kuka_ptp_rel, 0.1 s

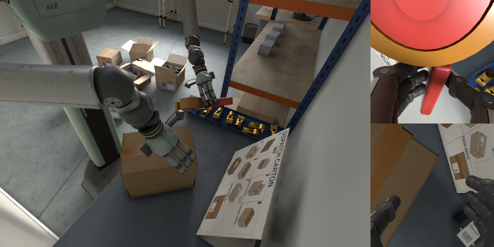R joints 74 25 -80 76 -67 -11 135, 647 -49 274, 21 31 -93, 98 -4 20, 90, tips 0 -55 145, 23 53 146, 0 53 147, -23 53 147. L joints 42 76 -96 107 18 -7 32, 531 323 203, 76 -38 -53, -13 71 -70, 16, tips 0 22 145, 23 -9 145, 0 -12 146, -23 -14 145. Torso joints 926. Base. Camera 883 -298 776, -44 54 -72, 75 66 4

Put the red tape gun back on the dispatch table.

R: PTP_REL {A1 0.00, A2 -0.03, A3 -0.01, A4 -0.14, A5 0.03, A6 0.06, A7 -0.09}
R: GRIP(89.4)
L: PTP_REL {A1 1.56, A2 -1.14, A3 0.57, A4 -0.74, A5 -6.40, A6 -2.37, A7 1.64}
L: GRIP(1.0)
